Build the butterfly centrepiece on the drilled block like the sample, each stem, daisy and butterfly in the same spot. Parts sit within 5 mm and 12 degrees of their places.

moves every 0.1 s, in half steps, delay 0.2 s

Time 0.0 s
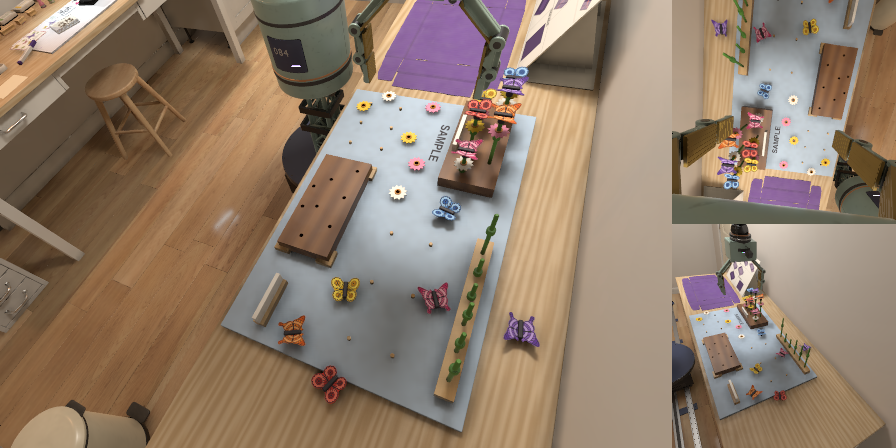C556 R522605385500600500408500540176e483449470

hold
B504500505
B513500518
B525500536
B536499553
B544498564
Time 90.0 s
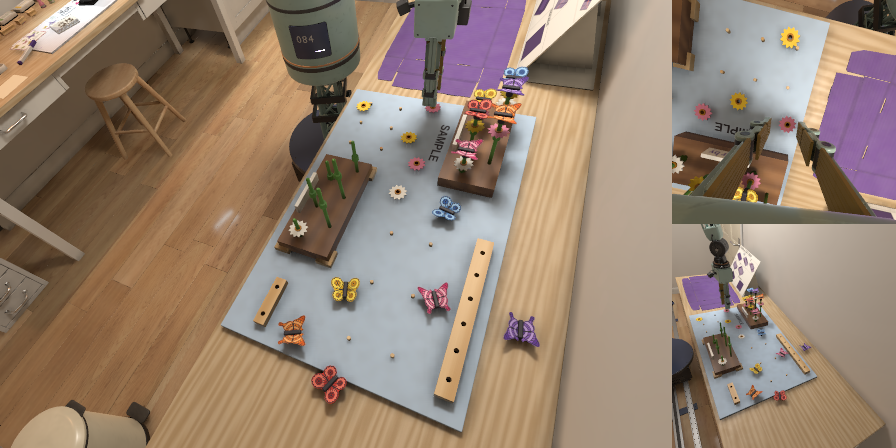C556 R539656444499600499531502595052e514461481

R502516499
hold
R500500500500500500500
hold
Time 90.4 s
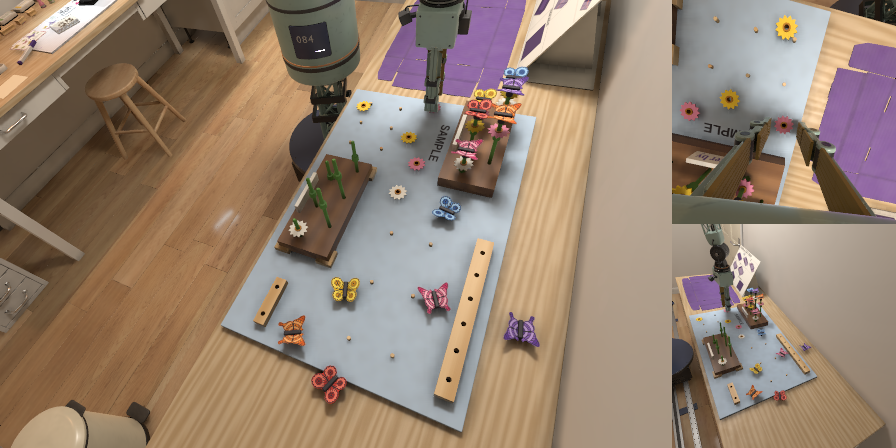C556 R540661445500600500531500595052e518465478

hold
hold
R500508500
R500514500
R500518500
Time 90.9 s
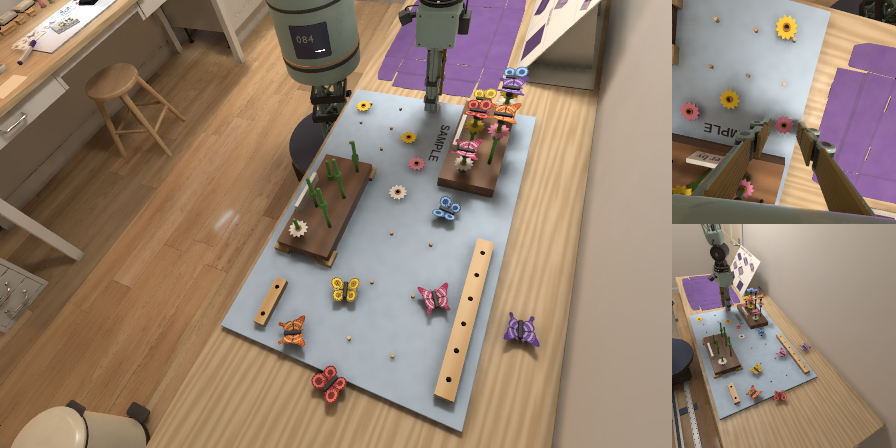C556 R540660445500600500531500595052e518465477

R500516500
R500516500
R500514500
R500510500
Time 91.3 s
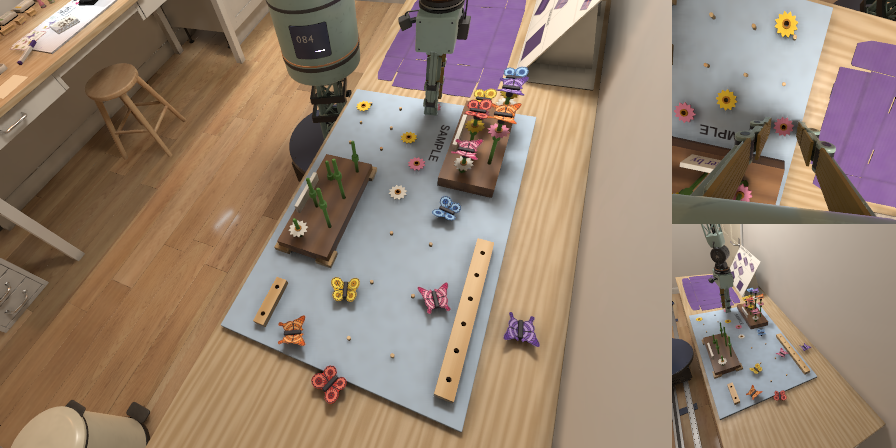C556 R540664445500600500531500595052e519467476

R500506500
hold
hold
R500500500500500500481
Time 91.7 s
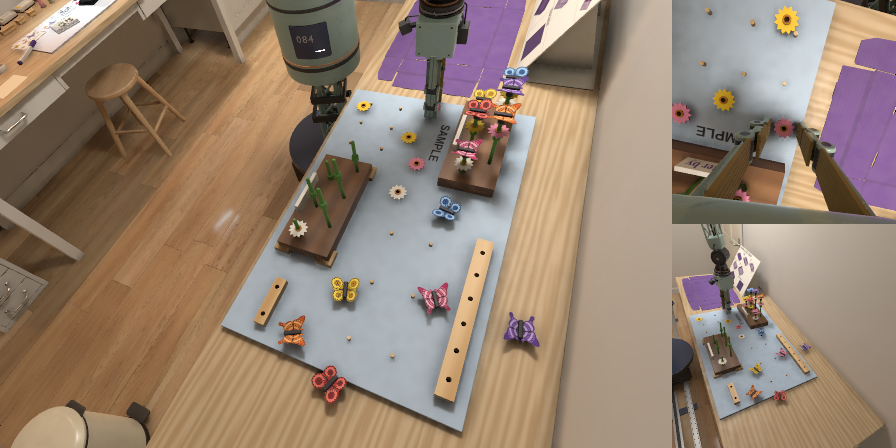C556 R540666445500600500531500595052e520469474

hold
hold
hold
hold
hold
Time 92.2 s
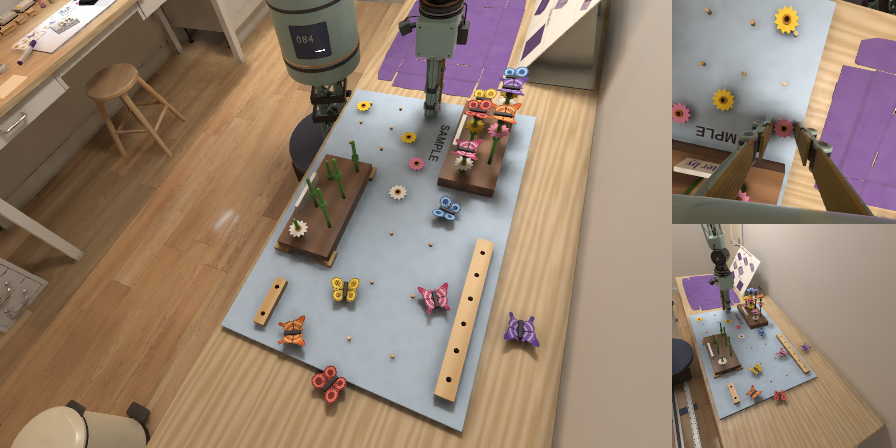C556 R540666445500600500531500595037e520469474

hold
R500500500500500500496
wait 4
R500486500
R497470499
R486450489
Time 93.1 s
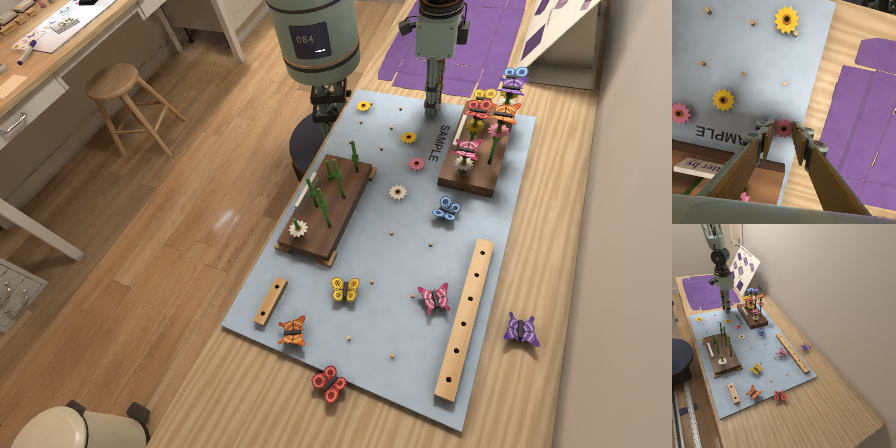C556 R540666445500600500531500595034e520468475

R471444474500498500500
R446444455502496499500
R426452436500494500500
R412454426501494502500
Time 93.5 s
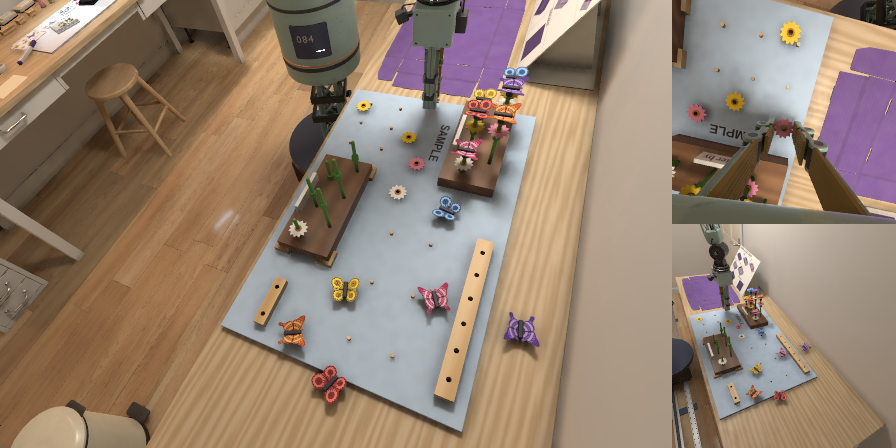C556 R536656442501600500530500595034e510461479

R408454423499494503500
R408452423497494504500
R408454423497494504500
R407452421498494505500
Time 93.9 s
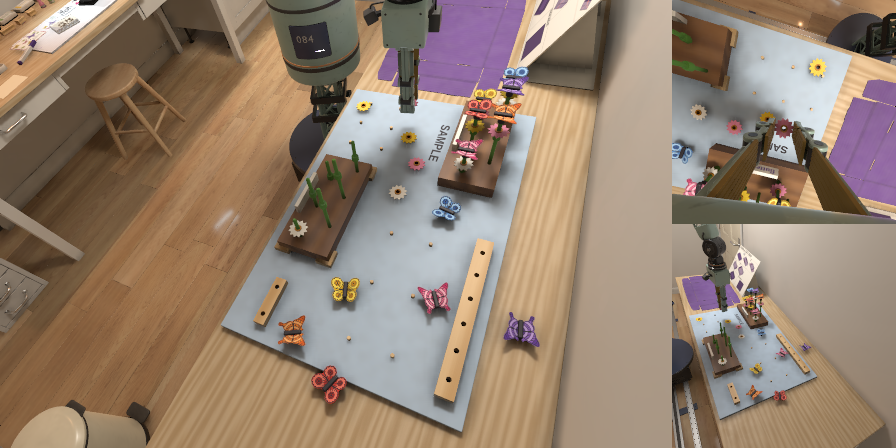C556 R520647428502600501527499596034e497457476

R407454421498494505500
R408458423498494505500
R408462423497494504500
R411476424497494504500
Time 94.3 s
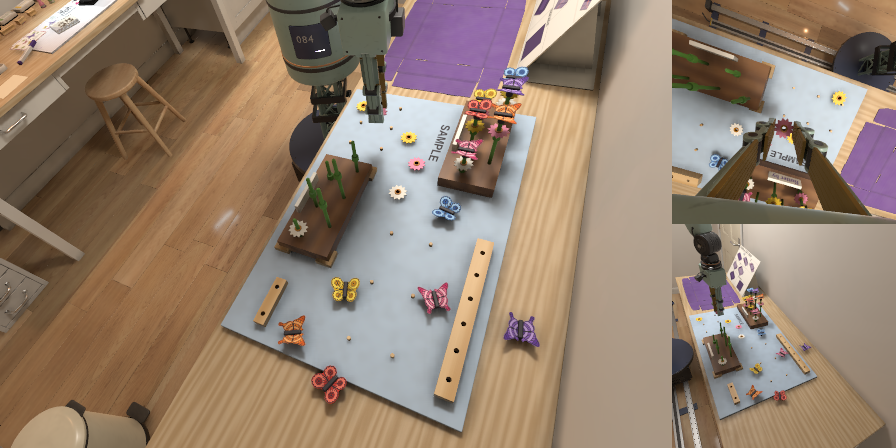C556 R499636410502600501522499598034e479454474

R414494426499494503500
R425518435497494504500
R438536448497496504500
R461542466
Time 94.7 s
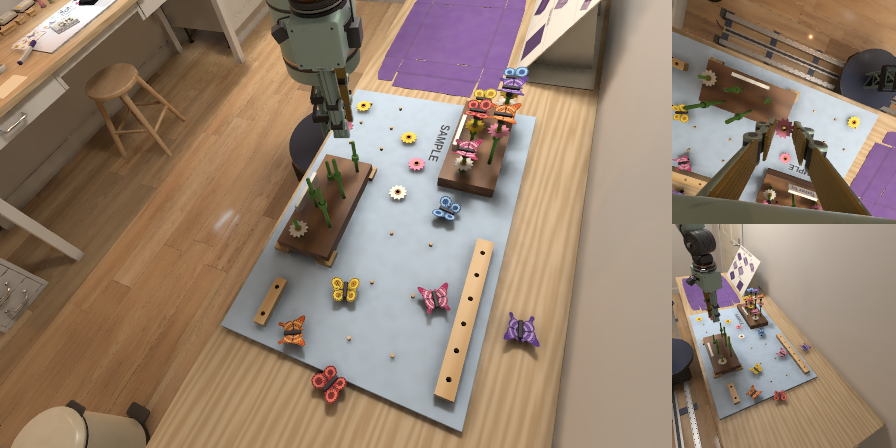C556 R481632395502600501517498599034e468458468

R479542481497498504500
R494530492
R499520498
R501510502
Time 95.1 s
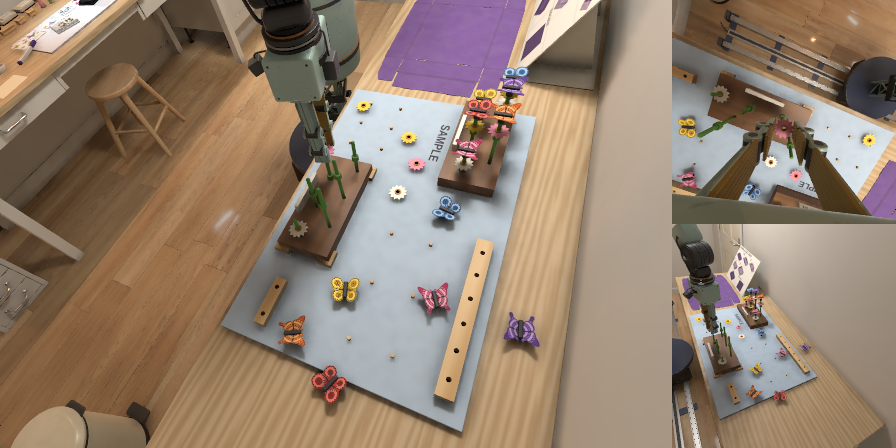C556 R473639389501600501515499599034e466463461

R500504500
hold
hold
hold
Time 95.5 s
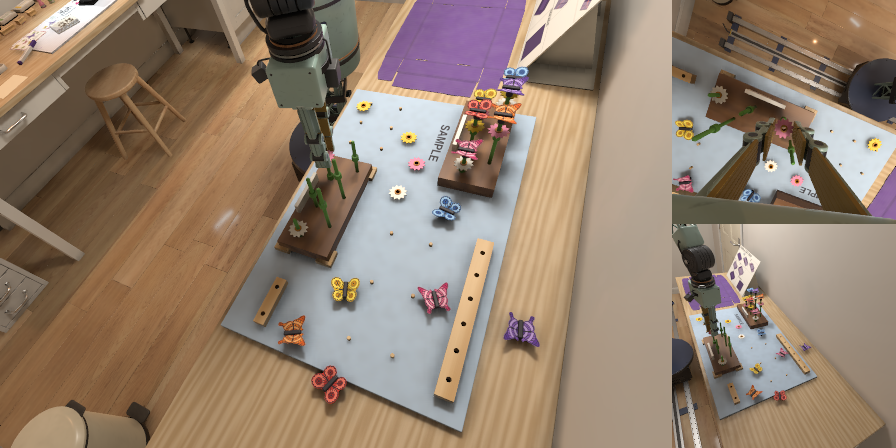C556 R473641388500600500515500599034e466464461

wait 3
R500504500
R500508500
R500510500
R500510500
R500512500
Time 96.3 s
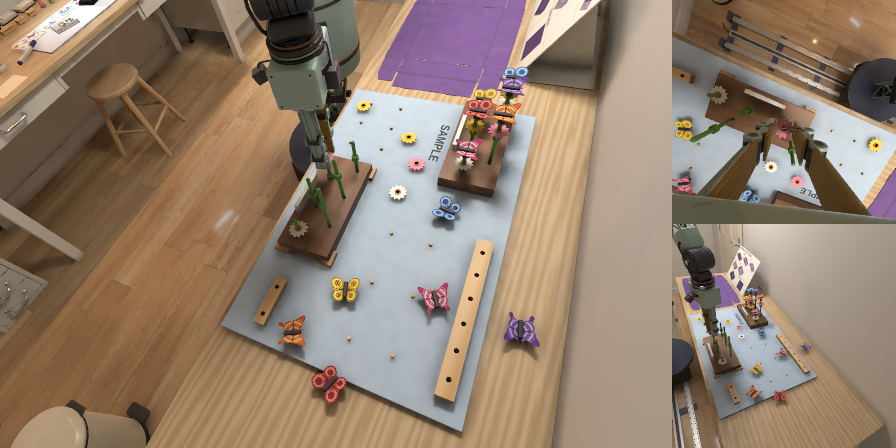C556 R473643388500600500515500599034e466464460

R500514500
R500512500
R500510500
R500510500
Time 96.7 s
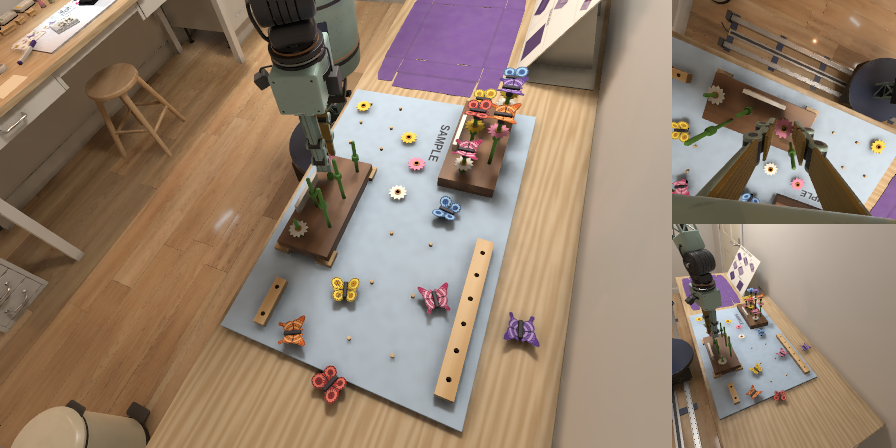C556 R473645388500600500515500599034e466466459

R500512500
R500512500
R500512500
R500512500
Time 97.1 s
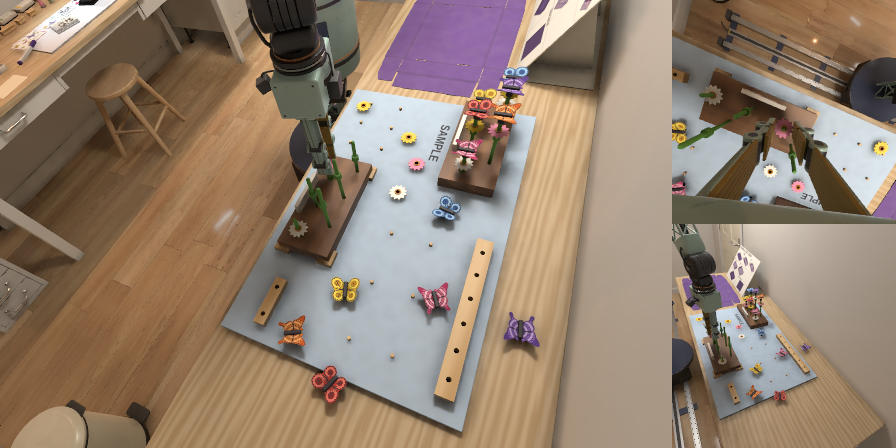C556 R473648388500600500515500599034e467467457

R500512500
R500512500
R500512500
R500512500
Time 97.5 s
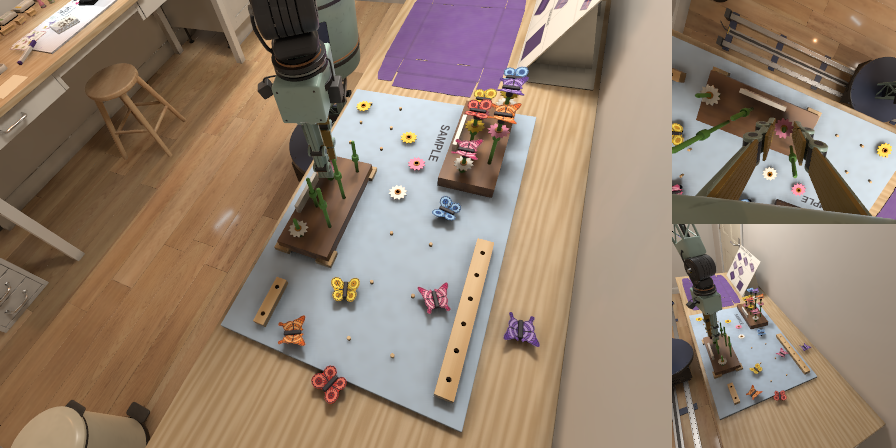C556 R473650388500600500515500599034e467469455

R500512500
R500510500
R500510500
R500510500
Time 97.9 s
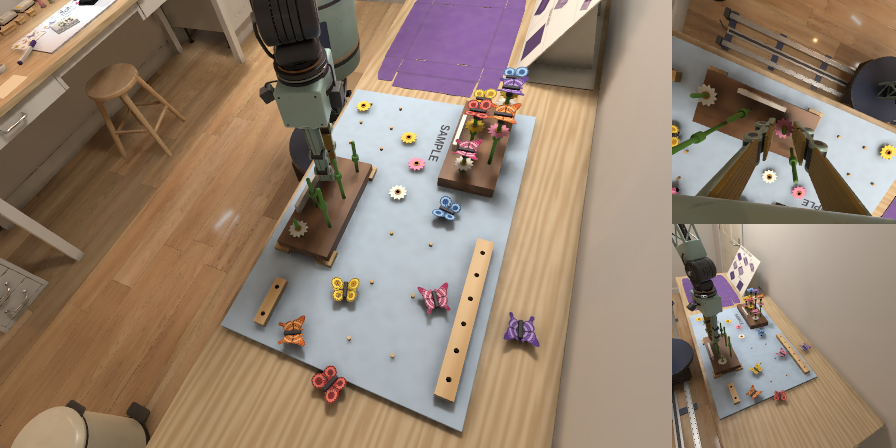C556 R473653388500600500515500599034e467470454

R500510500
hold
hold
hold
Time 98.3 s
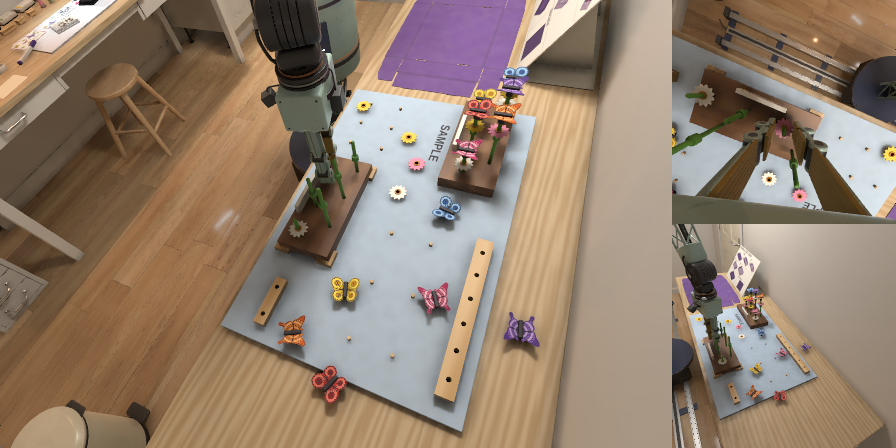C556 R473654388500600500515500599034e467471453

R500502500500500500517
hold
hold
hold
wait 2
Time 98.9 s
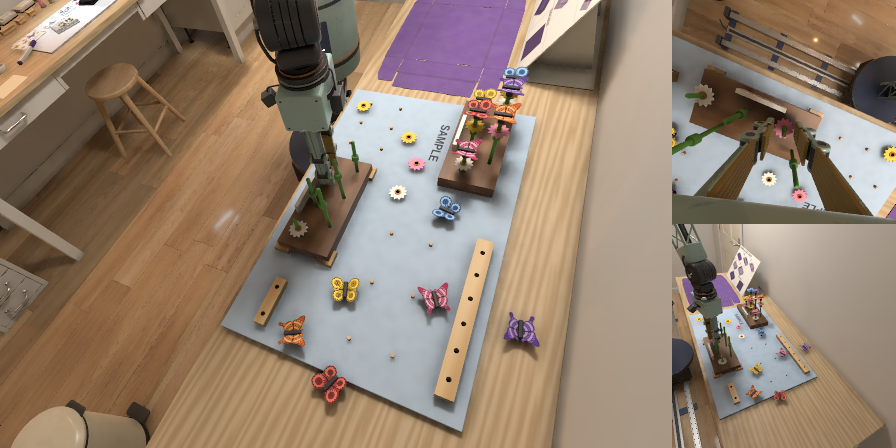C556 R473654388500600500515500599052e467471453

R500492500
R500480500
R500460504
R502442508500498500500
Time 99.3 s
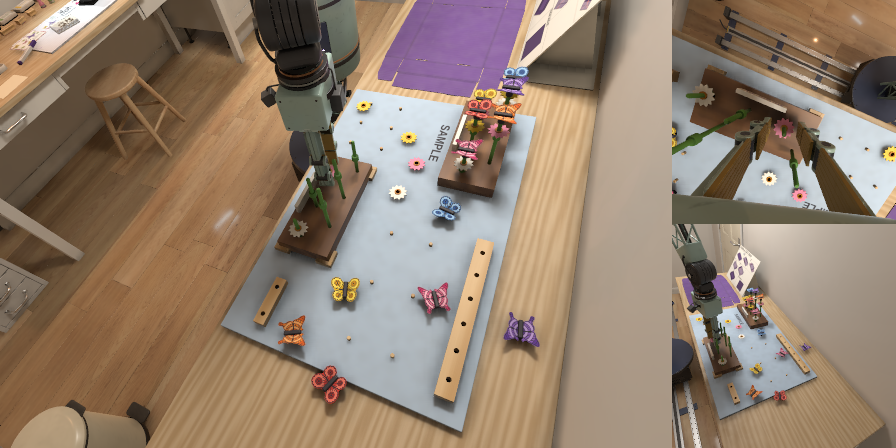C556 R473653388500600500515500599052e467470454

R508436525500490500500
R517452547500480500500
R524476575500470500500
R531496598503462501500
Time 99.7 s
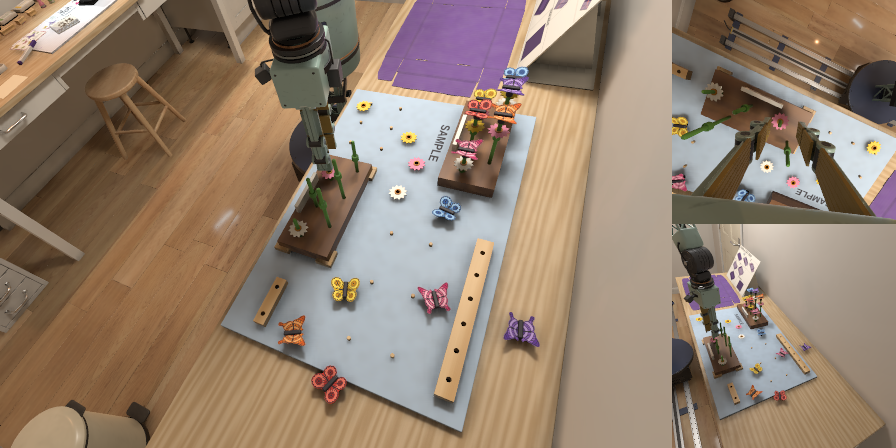C556 R475641393500600499508501600052e467461463

R536510609503456501500
R537522615503454501500
R538530617502454499500
R538532617504454500500
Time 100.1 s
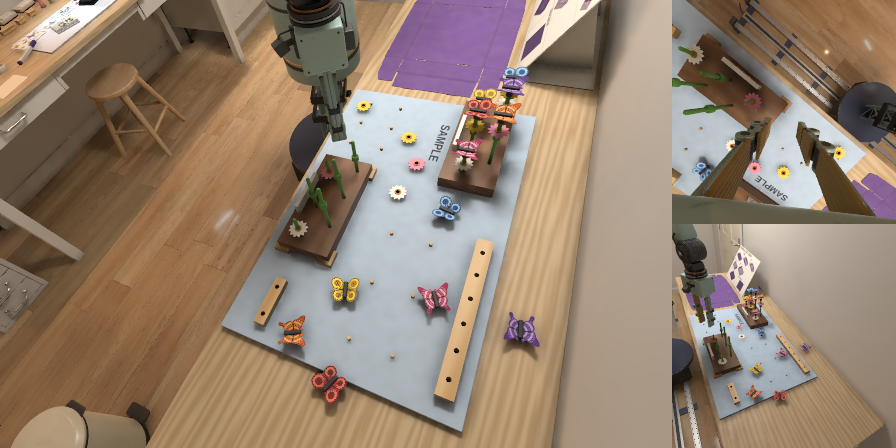C556 R482642415500600498478502598052e473454473

R538532617504454500500
R538532617504454500500
R534534608504456498500
R527536590504464498500
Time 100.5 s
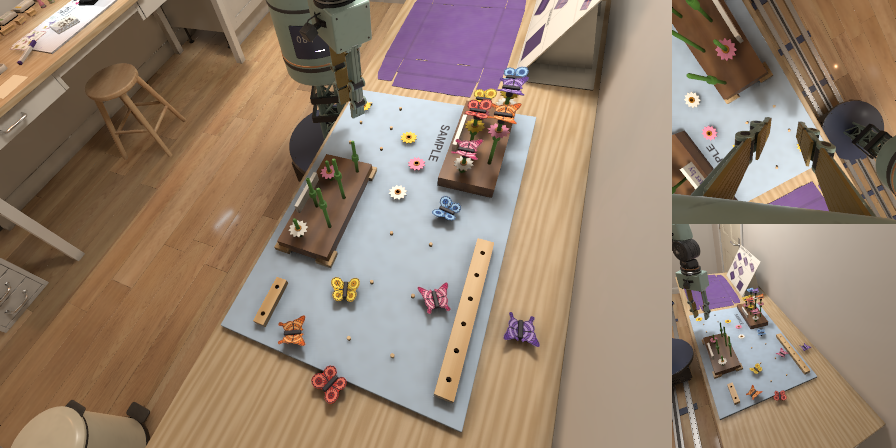C556 R490649440499600498447502585052e481453477

R519540564504474500500
R512540537504486500500
R505536515504494500500
R500526504
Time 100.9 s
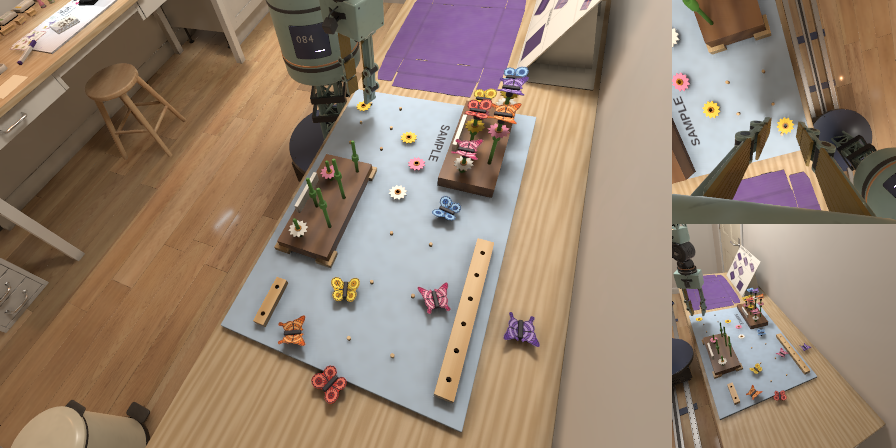C556 R494656454500600498431501573052e487454476

R500516500
hold
hold
hold
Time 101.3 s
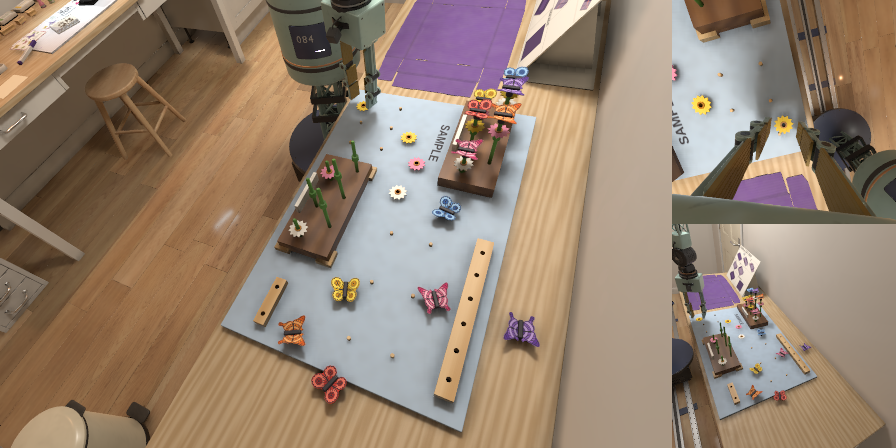C556 R494661455500600500430500572052e489459471

hold
hold
hold
R500506500
R502512499
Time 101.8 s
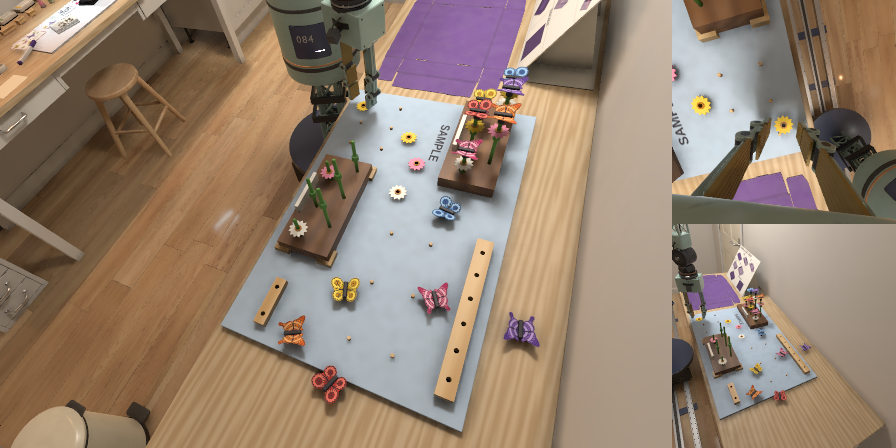C556 R494661455500600500431500572052e489459471

R502516499
R500516500
R500516500
R500514500
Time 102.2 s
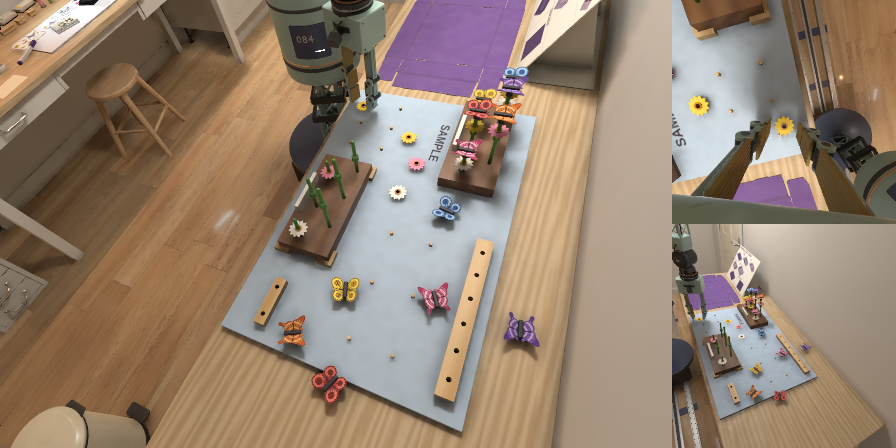C556 R495663454500600500430500572052e490462468

R500510500
hold
R500502500
hold
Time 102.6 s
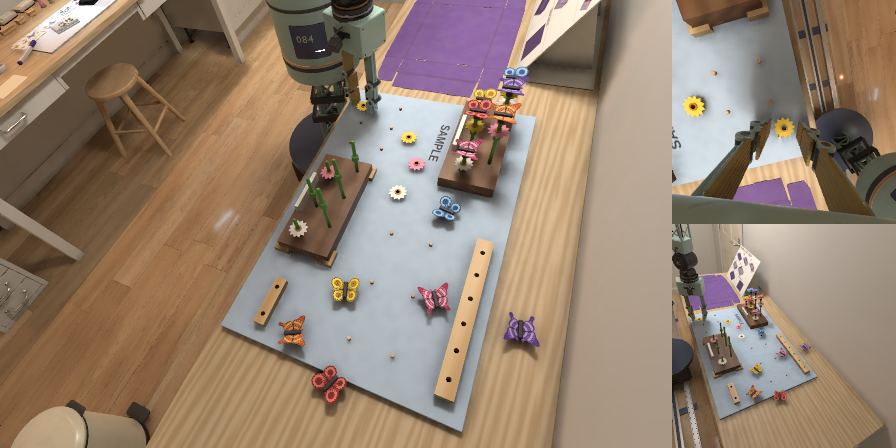C556 R495666454500600500431500572052e491464466

R500500500500500500481
hold
hold
hold
hold
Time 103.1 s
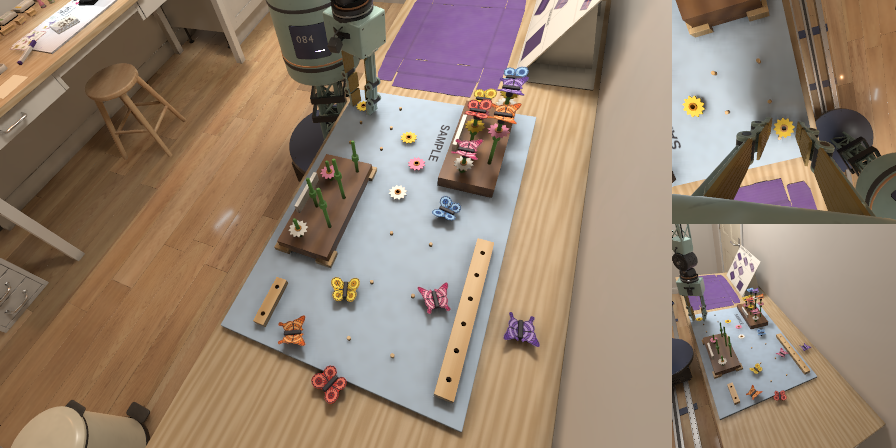C556 R495666454500600500431500572037e491464466

hold
hold
R500500500500500500497
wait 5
R500486500
R499468498
R496446487500504500500
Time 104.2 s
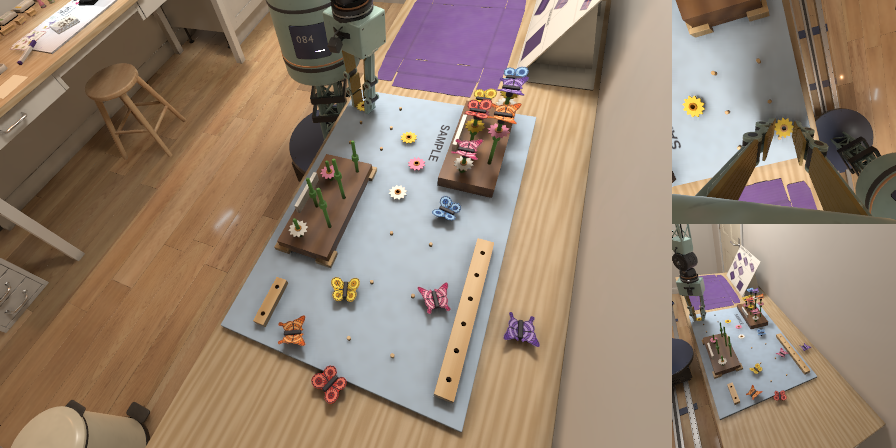C556 R495666455500600500431500572035e490463467

R490438471500510500500
R479442439500520500500
R467450411500528500500
R461456390502534499500
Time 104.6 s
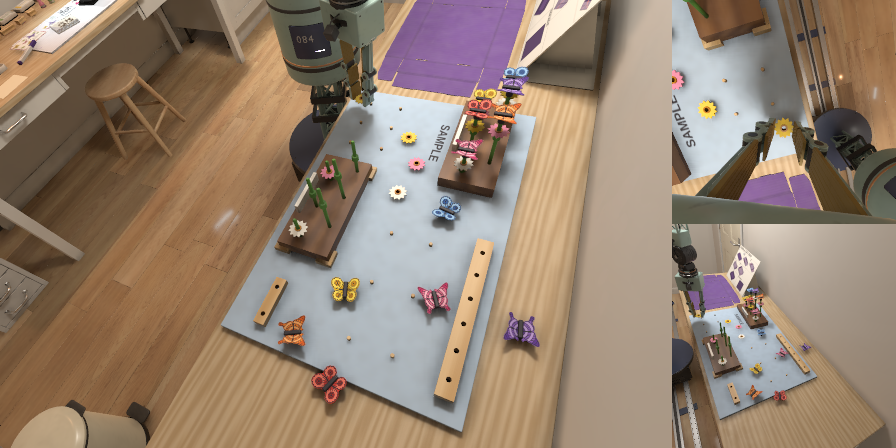C556 R493654451500600499434501575035e484454476

R460454384500536500500
R459452382499536503500
R458454380499536503500
R456454381496538502500
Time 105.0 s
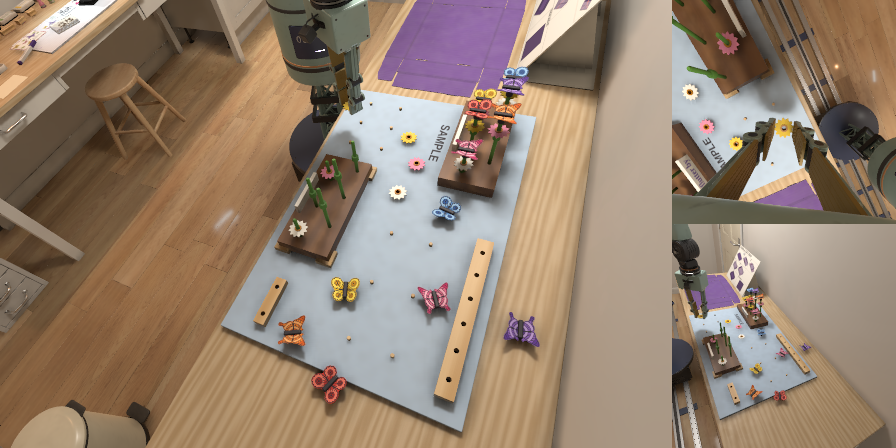C556 R486644428501600501454500589035e474453475

R456454381496538502500
R457452383496538502500
R458454380496536502500
R459456382496536502500
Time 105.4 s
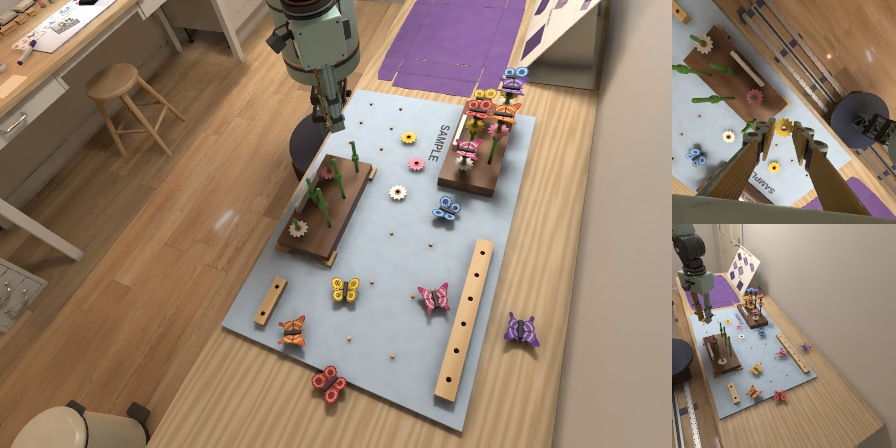C556 R477634404501600501479499598035e467455471

R460462388496534502500
R464482402496530502500
R472508420496526502500
R481528445495518503500
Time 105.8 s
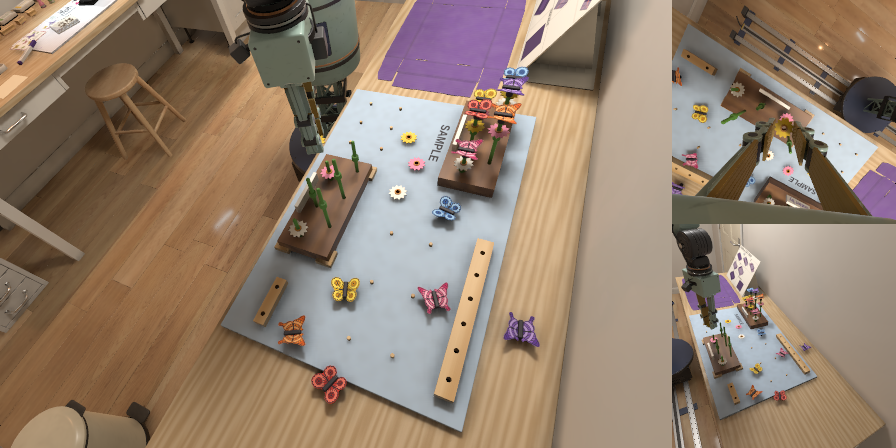C556 R469625380501600502504498600035e462461464

R489538470495508503500
R496532487
R497524495496502502500
R500510500
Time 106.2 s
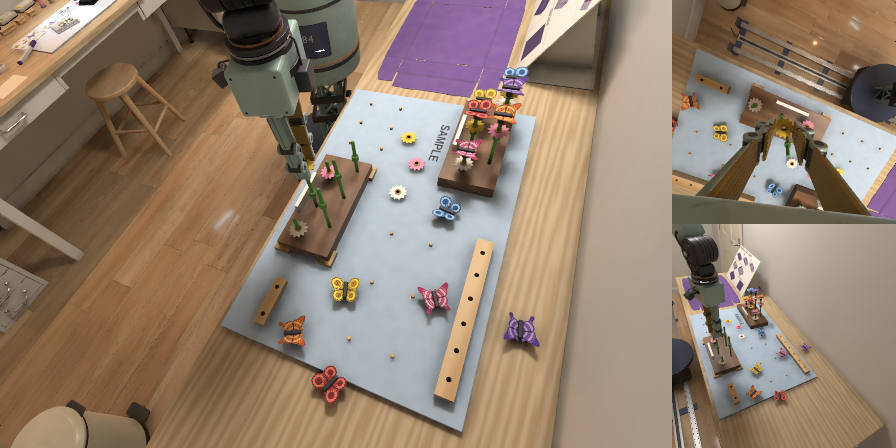C556 R465630370501600501515499599035e461467457

hold
hold
hold
hold
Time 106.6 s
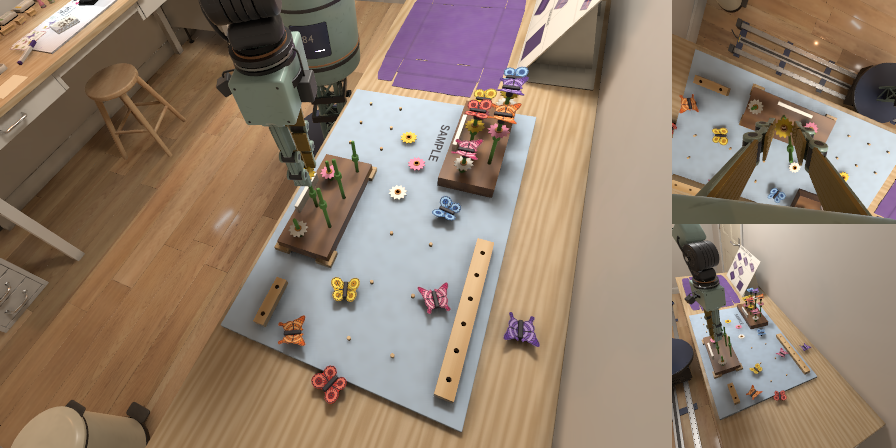C556 R465632370500600500516500599035e461467456

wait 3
R502504499
R502508499
R500510500
R500512500
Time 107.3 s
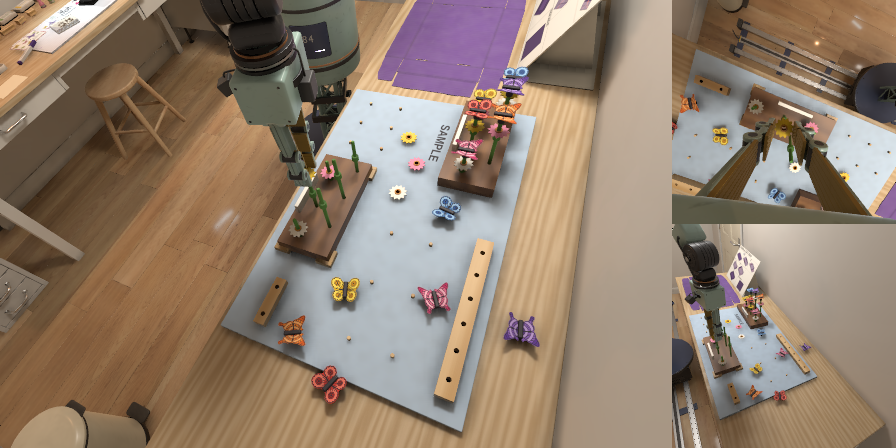C556 R466633370500600500516500599035e461468456

R500512500
R500512500
R501512502
R500512500
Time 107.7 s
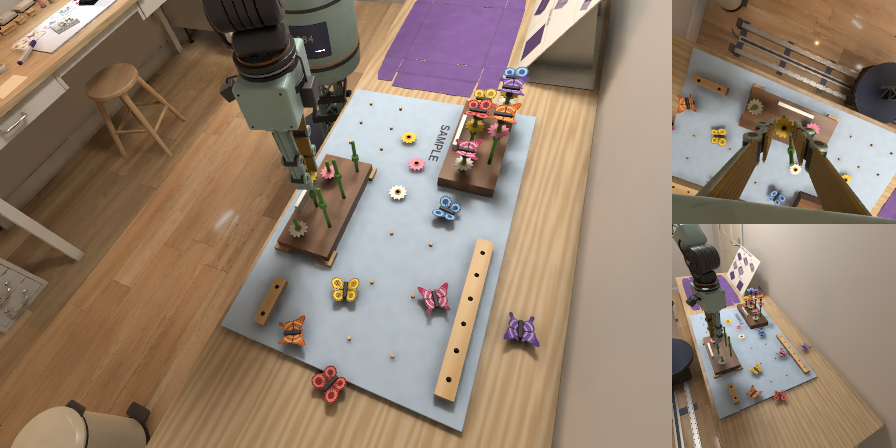C556 R465635370500600500516500599035e461469455

R500512500
R500510500
R500510500
R500512500
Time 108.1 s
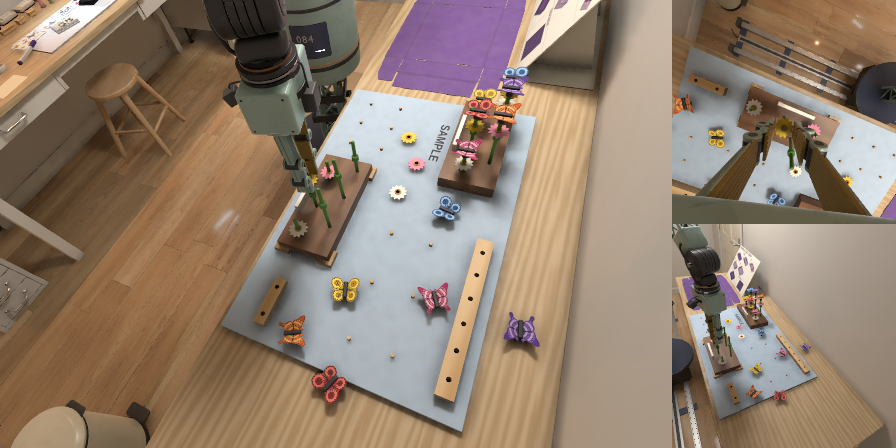C556 R465638370500600500516500599035e461470454

R500512500
R500512500
R500512500
R500512500
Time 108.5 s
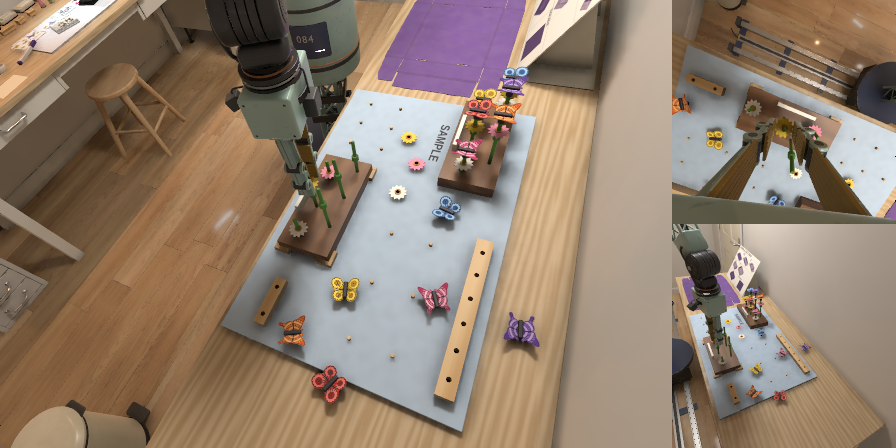C556 R466640370500600500516500599035e461471452

R500512500
R500512500
R500512500
R500512500
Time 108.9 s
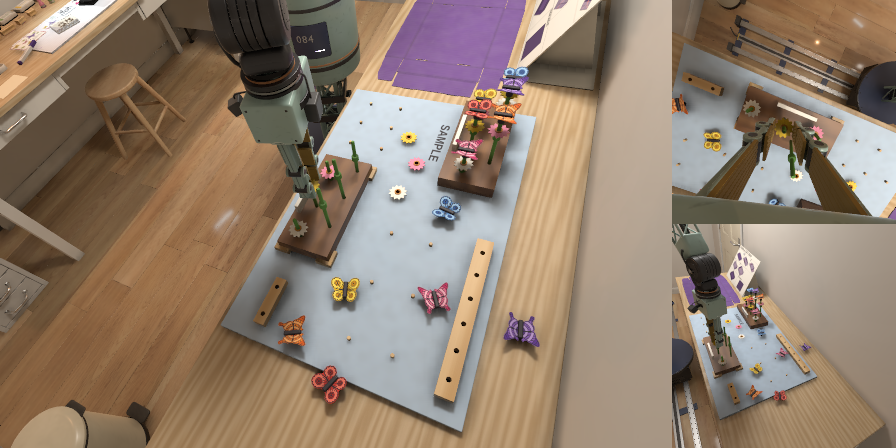C556 R465643370500600500516500599035e461473451

R500512500
R500508500
hold
hold
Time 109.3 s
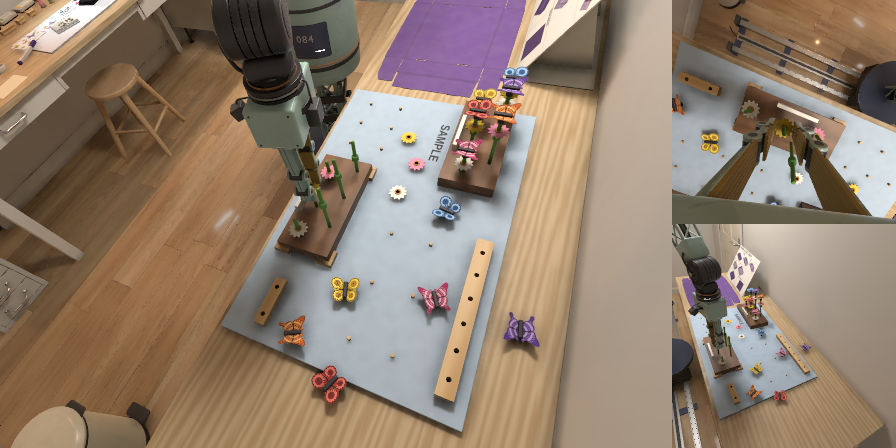C556 R465645370500600500516500599035e461474450

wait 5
R500500500500500500517
hold
hold
hold
hold
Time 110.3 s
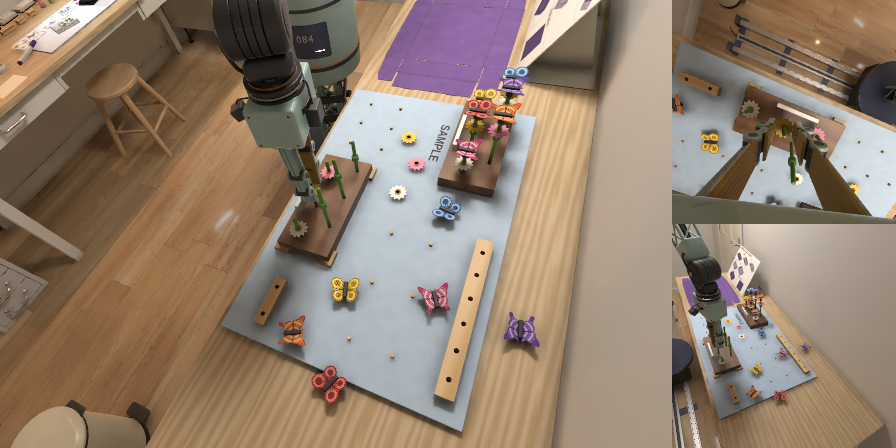C556 R465645370500600500516500599045e461474450

hold
R500498500
R500484500
R501466502
R506442508
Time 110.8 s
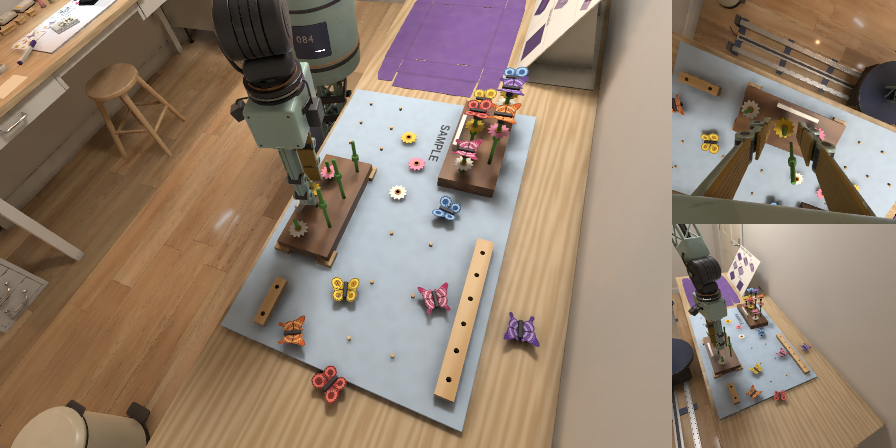C556 R465645370500600500516500599052e461474450

R516426519
R531418536
R546424553
R562450570
